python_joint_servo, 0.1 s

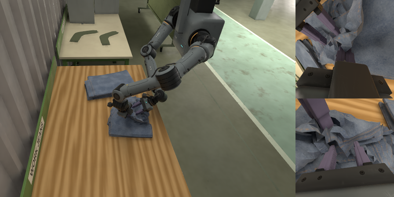R joints 44 -16 -110 69 -5 -90 -87, 380 196 862, 77 -8 -63, 17 -93 32, 46. L joints 83 44 -122 82 -50 32 -86, 431 250 885, -31 -43 -85, 50 69 -53, 5. Torso joints 518. Base. Camera 592 1172 1810, -22 -74 -64, -97 19 12
right.servo_j([0.765, -0.279, -1.912, 1.196, -0.082, -1.571, -1.526])
right.gripper.move(0.046)
left.servo_j([1.440, 0.765, -2.121, 1.425, -0.881, 0.551, -1.500])
left.gripper.move(0.005)
torso.move(0.518)
base.move(0.000, 0.000, 0.000)

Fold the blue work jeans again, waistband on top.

right.servo_j([0.762, -0.277, -1.894, 1.172, -0.107, -1.537, -1.556])
left.servo_j([1.440, 0.765, -2.121, 1.425, -0.881, 0.552, -1.501])
left.gripper.move(0.004)
